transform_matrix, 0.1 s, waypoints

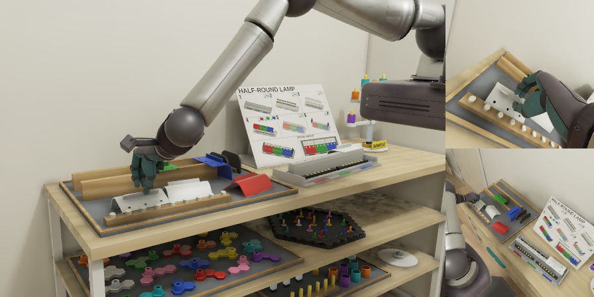R 418 562 74, 31 1 -95, 95 3 31, 15, tips 15 31 124, 23 62 125, 7 61 125, -10 40 66, -21 39 60. Base. Camera -448 905 369, 82 -53 -22, -54 -84 1
matrix: -0.034 0.950 0.311 0.418 0.999 0.034 0.007 0.562 -0.004 0.311 -0.950 0.074; gripper: 0.015; thumb: 0.015 0.031 0.124; index: 0.023 0.062 0.125; middle: 0.007 0.061 0.125; ring: -0.010 0.040 0.066; little: -0.021 0.039 0.060
base: 0.000 0.000 0.000

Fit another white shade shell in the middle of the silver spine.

matrix: -0.035 0.949 0.314 0.419 0.999 0.033 0.011 0.562 0.000 0.314 -0.949 0.075; gripper: 0.016; ring: -0.010 0.040 0.065
